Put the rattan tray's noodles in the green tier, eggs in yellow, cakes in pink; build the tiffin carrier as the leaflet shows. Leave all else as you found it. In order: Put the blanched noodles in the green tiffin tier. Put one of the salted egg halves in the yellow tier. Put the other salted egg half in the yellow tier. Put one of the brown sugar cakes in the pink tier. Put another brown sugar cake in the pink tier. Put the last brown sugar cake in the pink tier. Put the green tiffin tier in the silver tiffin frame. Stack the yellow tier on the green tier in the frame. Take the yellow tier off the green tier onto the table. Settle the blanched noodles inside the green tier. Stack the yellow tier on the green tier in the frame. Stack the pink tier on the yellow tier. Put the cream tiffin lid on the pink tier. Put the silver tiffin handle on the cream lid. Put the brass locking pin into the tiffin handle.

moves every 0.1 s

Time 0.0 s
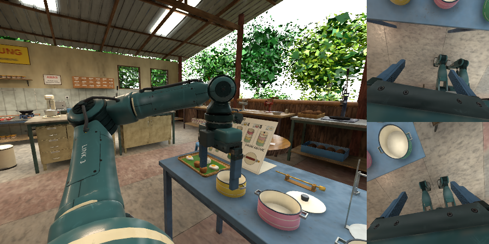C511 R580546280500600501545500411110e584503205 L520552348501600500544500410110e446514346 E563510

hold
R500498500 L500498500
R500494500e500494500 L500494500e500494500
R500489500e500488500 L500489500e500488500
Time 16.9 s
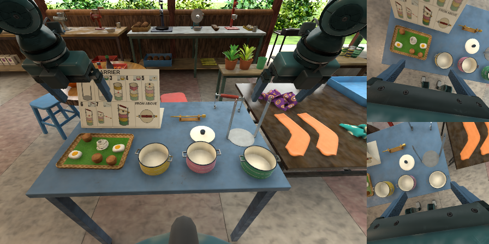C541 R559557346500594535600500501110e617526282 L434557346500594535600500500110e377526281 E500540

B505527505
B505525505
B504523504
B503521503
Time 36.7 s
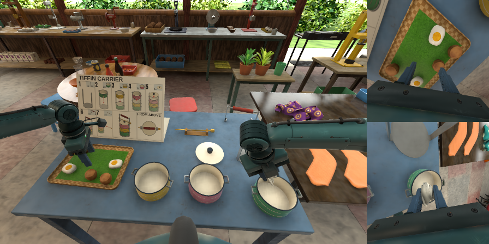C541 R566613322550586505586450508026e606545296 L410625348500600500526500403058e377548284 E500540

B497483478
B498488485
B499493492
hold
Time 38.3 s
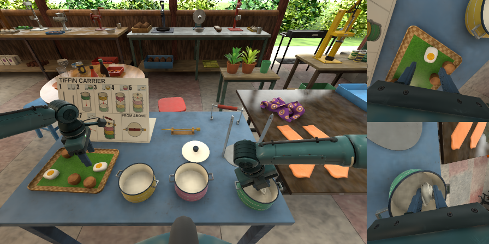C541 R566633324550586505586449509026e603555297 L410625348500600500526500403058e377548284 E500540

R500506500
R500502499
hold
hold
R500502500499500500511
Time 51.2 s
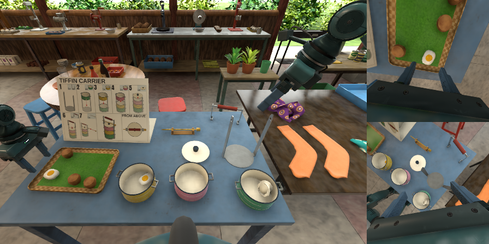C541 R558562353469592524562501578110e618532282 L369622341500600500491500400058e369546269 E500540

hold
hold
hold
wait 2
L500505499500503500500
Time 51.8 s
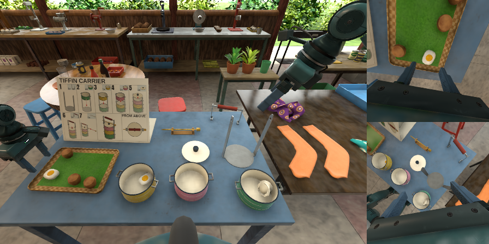C541 R558562353469592524562501578110e618532282 L369622342500600500491500400058e369546269 E500540

L501510498500507500500
L501517498500510500500
L501522498500511500500
L501527498500508500500
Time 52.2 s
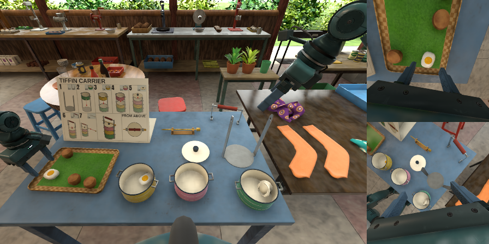C541 R558562353469592524562501578110e618532282 L370629341500600500478500402058e369548269 E500540

L500529499500505500500
L500525500
L500518500
L500509499
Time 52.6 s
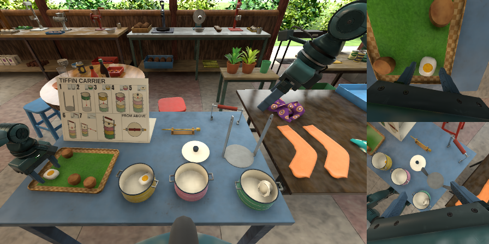C541 R558562353469592524562501578110e618532282 L370640340500600500474500404058e371552272 E500540

hold
L500500500
hold
L500500500500500500477
hold
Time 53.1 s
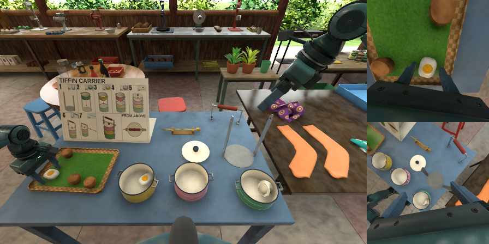C541 R558562353469592524562501578110e618532282 L370640340500600500474500404058e371552272 E500540

hold
hold
hold
hold
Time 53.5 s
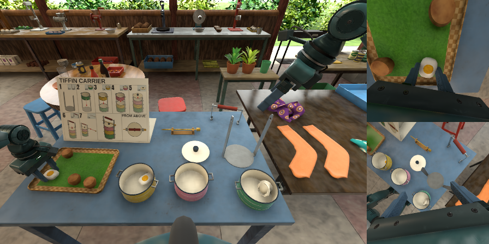C541 R558562353469592524562501578110e618532282 L370640340500600500474500404039e371552272 E500540

L500498500
L500488500
L503477500500499500500
L517472498500494500500
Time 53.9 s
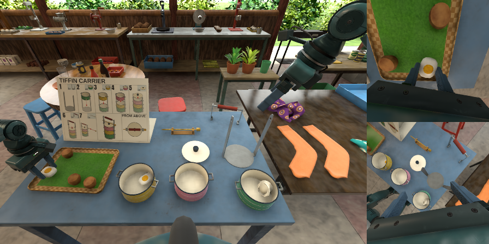C541 R558562353469592524562501578110e618532282 L371634340500600500475500403039e370550270 E500540

L532474494500489500500e495487492
L545481492500486500500
L552490490499483500500
L554494490499482500500
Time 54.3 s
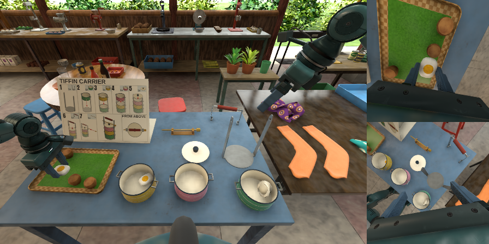C541 R558563353469592524562501578110e618532282 L391627336499600500498500400039e368547268 E500540

L554494491500482500500
L554494491500482500500
L554494490499482500500e507498516
L554494490499482500500e509499519
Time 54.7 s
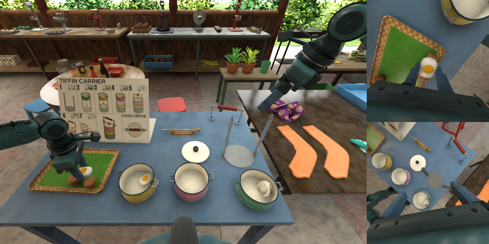C541 R558562353469592524562501578110e618532282 L414624332499600500524500403039e371547273 E500540

L555493491500481500500e512501522
L555494491500481500500e514502524
L554494491500482500500e517500527
L553494491500483500500
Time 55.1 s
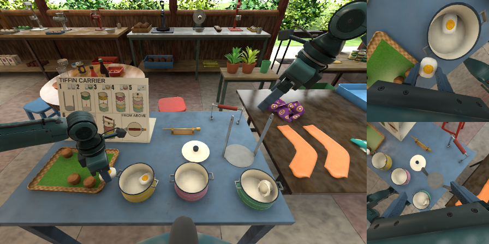C541 R558562353469592524562501578110e618532282 L435621328500600500546500411039e377546283 E500540

L549494491500483500500
L539495492500486500500
L528497494500491500500
L515498498500495499500
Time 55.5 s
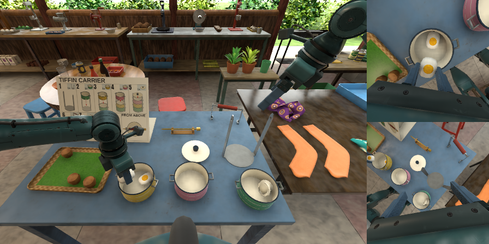C541 R558561353469592524562501578110e618532282 L453618324499600500564500423039e385547293 E500540

hold
hold
hold
hold
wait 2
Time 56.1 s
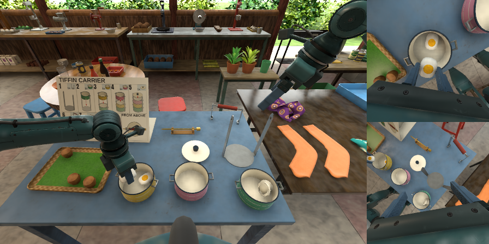C541 R558561353469592524562501578110e618532282 L453618324500600500564500423039e386548293 E500540

L500509500
L500519499
L499529499500500501500
L499533500
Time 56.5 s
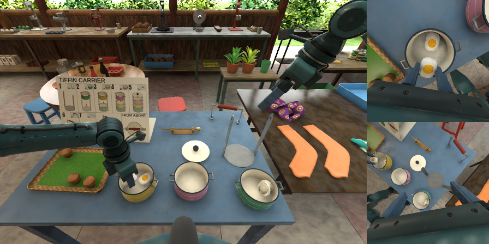C541 R558561353469592524562501578110e618532282 L453625324500600500564500423039e387551294 E500540

L500530500
L500524500
L499517500501500500500e503505501
L499513500
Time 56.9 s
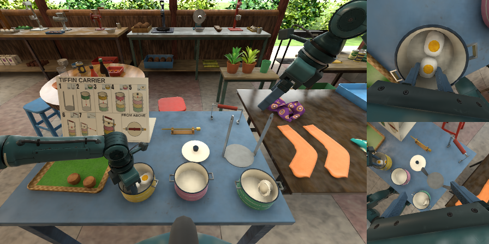C541 R558561353469592524562501578110e618532282 L453637324500600500564500423039e388556294 E500540

hold
L500502500
hold
hold
L500501500500500500514
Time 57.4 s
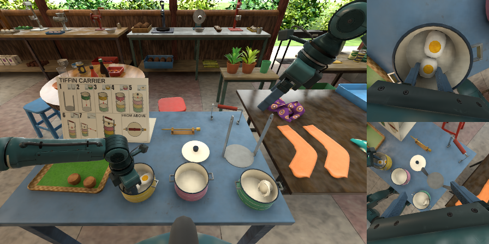C541 R558562353469592524562501578110e618532282 L453638324500600500564500423039e389557295 E500540

hold
hold
hold
L501493500
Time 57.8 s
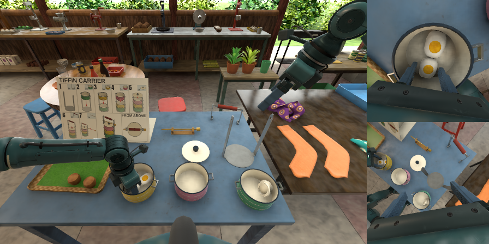C541 R558562353469592524562501578110e618532282 L453639324500600500564500423053e389557294 E500540

L501482500
L500469500500498500500
L500458500500496500500
L498460501500492500505
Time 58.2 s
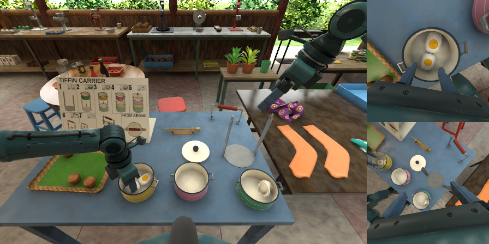C541 R558562353469592524562501578110e618532282 L453626324500600500566500425053e386552294 E500540

L494473501500486500500
L488487501499482500500e491492492
L481496503500481500500e489494489
L476502503500481500500
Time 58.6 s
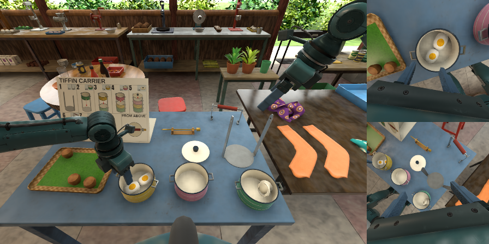C541 R558562353469592524562501578110e618532282 L448619325500600500582500443058e382548290 E500540

L475503503500482500500
L476502503500482500500
L476502503500482500500
L475502503500482500500
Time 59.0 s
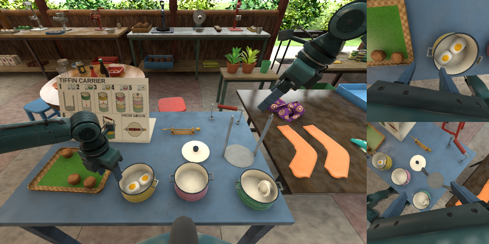C541 R558562353469592524562501578110e618532282 L438620326500600500595500468058e377548283 E500540

L475502503500481501500
L476502504500481501500
L476502504500482500500
L476502503500482500500
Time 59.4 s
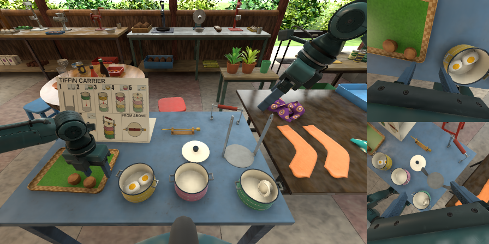C541 R558562353469592524562501578110e618532282 L427621328500600500600500495058e373548277 E500540

L475502503500481500500
L476502503500482500500
L477502503500483501500
L480502503500485501500
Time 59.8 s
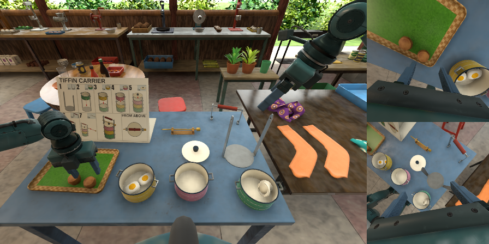C541 R558562353469592524562501578110e618532282 L417622329500600499597500523058e371548272 E500540

L485502502501489500500
L491501501501493500500
hold
hold
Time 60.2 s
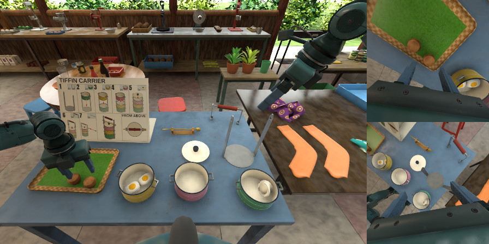C541 R558562353469592524562501578110e618532282 L412622330500600500594500534058e370548270 E500540

L500500500
hold
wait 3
L501511501e503500506
L501523501
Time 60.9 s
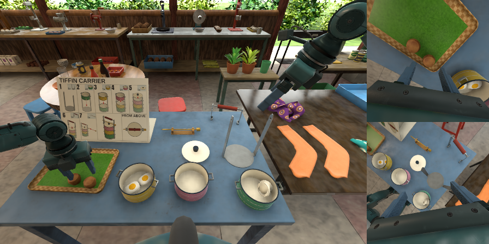C541 R558562353469592524562501578110e618532282 L412626330500600500594500534058e370548271 E500540

L501532501
L501536501
L500531501
L500522500
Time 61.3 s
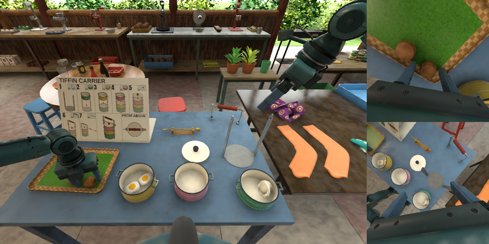C541 R558562353469592524562501578110e618532282 L413639331500600500594500534058e372552274 E500540

L500511500
hold
hold
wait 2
L500500500500500500485
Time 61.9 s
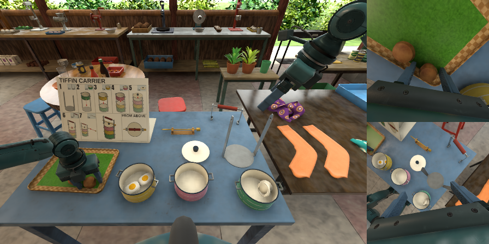C541 R558562353469592524562501578110e618532282 L413641331500600500594500534058e373554275 E500540

hold
hold
hold
hold
hold
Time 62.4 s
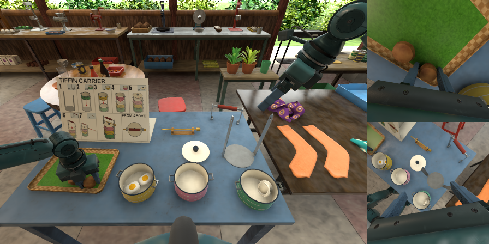C541 R558562353469592524562501578110e618532282 L413641331500600500594500534043e373554275 E500540

L500500500500500500497
hold
L500500500500500500497
hold
hold
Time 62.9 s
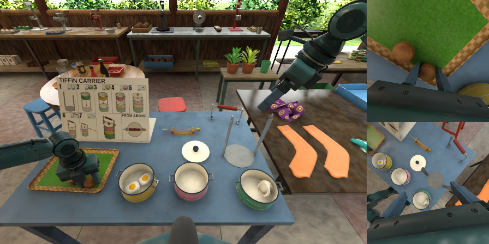C541 R558562353469592524562501578110e618532282 L413641331500600500594500534039e373554275 E500540

hold
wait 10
L500487500
L503474500
L515467499500498500500
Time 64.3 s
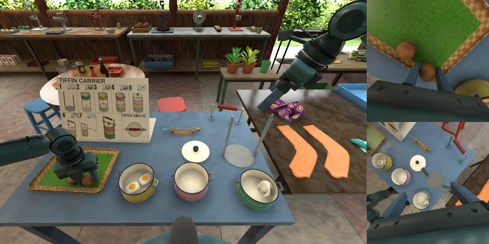C541 R558562353469592524562501578110e618532282 L413635331500600500594500534039e372552274 E500540

L529467498499497500500
L542471498499496500500e509492518
L550477497500495500500e514493525
L553482497500494501500
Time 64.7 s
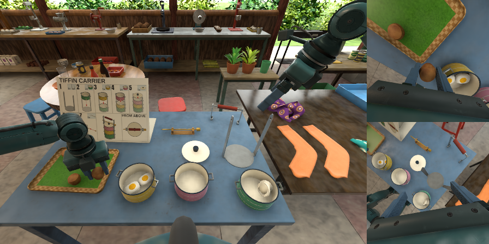C541 R558562353469592524562501578110e618532282 L430623329500600500592500539039e375548280 E500540

L554485497500494501500
L555489497500494500500
L555494496500494500500
L555497496500494500500
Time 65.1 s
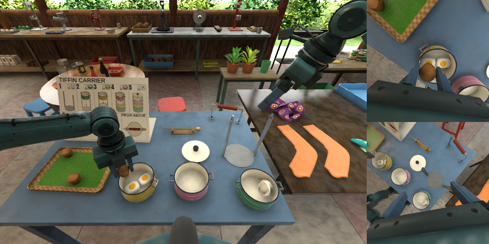C541 R558561353469592524562501578110e618532282 L453617327499600500588501548039e387549294 E500540

L556499497500494500500e539505531
L556500497500494499500e543504529
L556501497500494499500e545504526
L556501497500495500500
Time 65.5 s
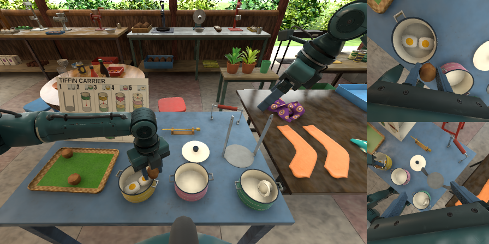C541 R558562353469592524562501578110e618532282 L477618326500600499583501556039e405552307 E500540

L555500497501495500500
L554499496501494500500
L551500496500495500500
L541500497500496499500
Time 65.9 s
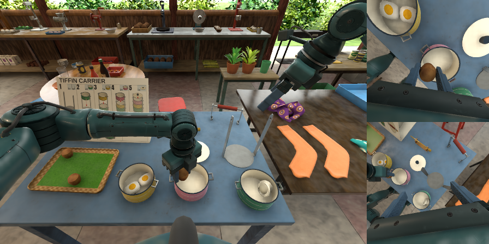C541 R558562353469592524562501578110e618532282 L498618324499600499579501562039e426555314 E500540

L528500498501497499500
L514500499
L504500500
hold
